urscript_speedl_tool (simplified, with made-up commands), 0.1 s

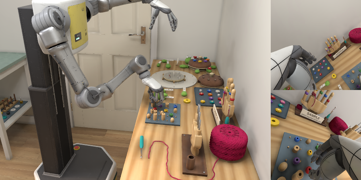R 110 671 1258, 0 100 0, 78 0 -63, 21, tips 16 32 134, 25 69 136, 7 70 136, -11 44 71. L 141 292 1378, 0 100 0, -98 0 22, 104, tips 9 10 133, 25 -112 135, 6 -113 135, -11 -113 131. Base. Camera 731, 0 43 90, 100 0 0

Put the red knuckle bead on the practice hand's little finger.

right: speedl(in_tool([0.000, 0.000, 0.000, 0.00, 0.00, 0.00]), a=5)
right: rq_move(203)
right: set_thumb([0.000, 0.000, 0.000])
right: set_index([0.000, 0.000, 0.000])
right: set_middle([0.000, 0.000, 0.000])
right: set_ring([0.000, 0.000, 0.000])
left: speedl(in_tool([0.000, 0.000, 0.000, 0.00, 0.00, 0.00]), a=5)
left: rq_move(0)
left: set_thumb([0.000, 0.000, 0.000])
left: set_index([0.000, 0.000, 0.000])
left: set_middle([0.000, 0.000, 0.000])
left: set_ring([0.000, 0.000, 0.000])
set_base([0.000, 0.000, 0.00])
